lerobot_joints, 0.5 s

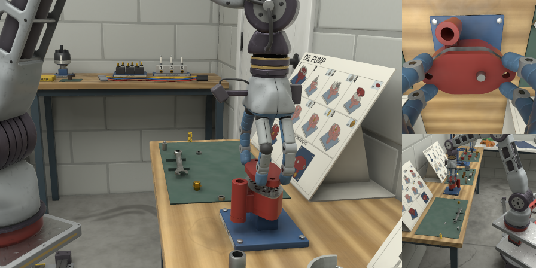R joints 80 20 96 0 64 -116, 414 -534 114, 1 -1 -100, 81 58 0, 75, tips 20 -47 147, 18 44 147, -18 44 147, -18 -46 147. Torso joints 231. Camera -215 -723 343, 87 42 -26, 44 -90 2
{"j1.pos": 80.1, "j2.pos": 20.2, "j3.pos": 95.5, "j4.pos": 0.3, "j5.pos": 63.9, "j6.pos": -115.8, "grip.pos": 60, "thumb_x.pos": 19.7, "thumb_y.pos": -47.0, "thumb_z.pos": 146.9, "index_x.pos": 18.4, "index_y.pos": 44.1, "index_z.pos": 146.8, "middle_x.pos": -18.4, "middle_y.pos": 44.2, "middle_z.pos": 146.7, "ring_x.pos": -18.4, "ring_y.pos": -46.3, "ring_z.pos": 146.7, "t1.pos": 230.6}

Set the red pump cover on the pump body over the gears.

{"j1.pos": 80.1, "j2.pos": 20.9, "j3.pos": 96.6, "j4.pos": 0.3, "j5.pos": 62.2, "j6.pos": -115.8, "grip.pos": 48, "thumb_x.pos": 17.8, "thumb_y.pos": -35.2, "thumb_z.pos": 146.0, "index_x.pos": 21.4, "index_y.pos": 24.0, "index_z.pos": 144.6, "middle_x.pos": -15.9, "middle_y.pos": 25.6, "middle_z.pos": 144.7, "ring_x.pos": -15.4, "ring_y.pos": -24.8, "ring_z.pos": 144.7, "t1.pos": 230.7}
